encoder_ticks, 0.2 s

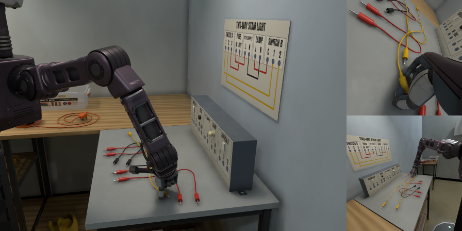R joints -5 111 -79 84 -143 -51 -146, 188 -546 800, 0 0 -100, 86 52 0, 15, tips 15 20 91, 14 57 91, 5 37 57, -9 34 50, -19 34 45. Torso joints 602. Base. Camera -410 -1004 1309, 78 54 -32, 57 -82 0
1987,3312,1149,3002,417,1464,388,15,15,20,91,14,57,91,5,37,57,-9,34,50,-19,34,45,602,0,0,2048

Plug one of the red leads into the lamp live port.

1987,3315,1148,3004,418,1463,388,14,14,21,90,14,57,91,5,37,61,-9,35,52,-18,34,47,602,0,0,2048
